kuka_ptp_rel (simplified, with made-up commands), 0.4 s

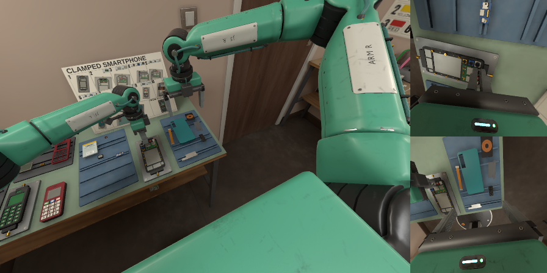R joints 120 36 -117 104 -69 77 -119, 566 -172 197, 0 -1 -100, -1 -100 1, 110. L joints 84 12 -93 71 -85 89 -32, 635 11 33, -19 0 -98, 98 -1 -19, 7. Torso joints 583. Base. Camera 127 -35 552, 60 -29 -75, -44 -90 0

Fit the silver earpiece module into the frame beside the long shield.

L: PTP_REL {A1 0.00, A2 -0.08, A3 0.00, A4 -0.14, A5 0.08, A6 0.13, A7 -0.04}
L: GRIP(21.9)
